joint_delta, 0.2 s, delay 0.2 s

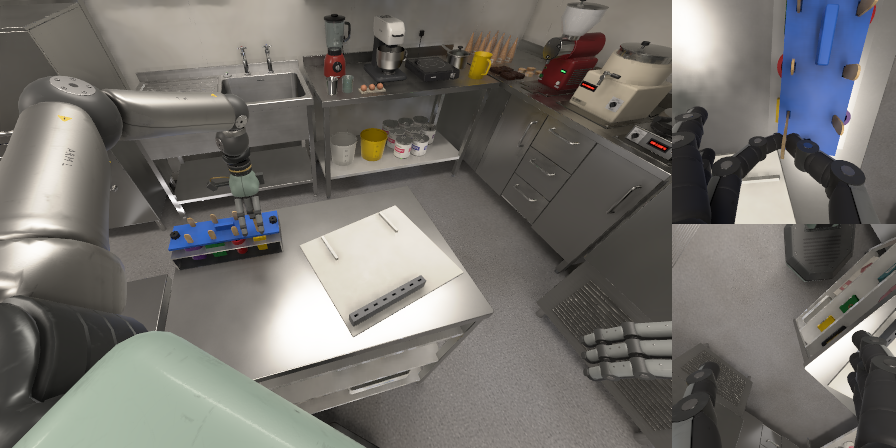R joints -17 129 29 136 -66 30 68, 378 -304 367, 0 0 -100, 0 100 0, 126, tips 0 -75 145, 23 74 147, 0 74 147, -23 74 147. L joints 106 54 -132 70 -70 22 -37, 539 511 174, -8 -5 -100, 78 62 -9, 0, tips 0 9 145, 23 -80 144, 0 -7 146, -23 -79 145. Torso joints 924. Base. Head 25 47. Camera 127 35 750, 61 29 -74, 43 -90 0

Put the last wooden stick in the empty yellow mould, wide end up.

R500500500500500501500500 L440498533478522482495500t500491496i500500500m500513494r500500500 B500500500 E499500
